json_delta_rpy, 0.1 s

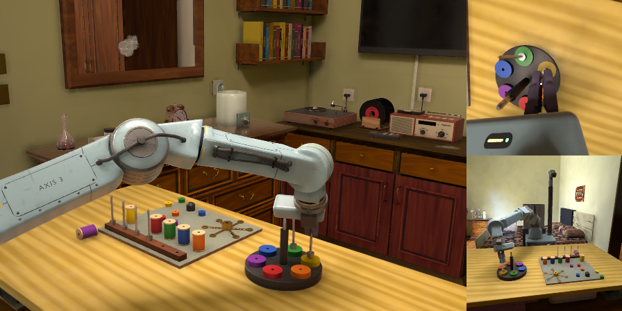R 787 -238 100, 45 21 -87, 45 -89 1, 4. Base. Camera -86 -806 527, 71 66 -25, 68 -73 1

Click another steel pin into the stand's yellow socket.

{"arm": {"position": {"x": 0.0, "y": -0.1, "z": -3.7}, "grip": 0.00}}
